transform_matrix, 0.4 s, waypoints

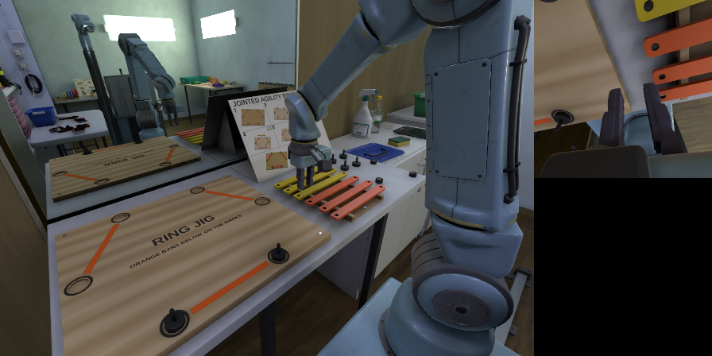R 410 -22 100, 0 1 -100, -9 -100 -1, 19. Base. Camera 25 400 399, 70 -56 -44, -63 -77 -3
matrix: 0.996 -0.090 -0.001 0.410 -0.090 -0.996 0.010 -0.022 -0.002 -0.010 -1.000 0.100; gripper: 0.019
base: 0.000 0.000 0.000

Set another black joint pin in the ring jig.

matrix: 0.996 -0.091 0.000 0.444 -0.091 -0.996 0.006 -0.171 0.000 -0.006 -1.000 0.097
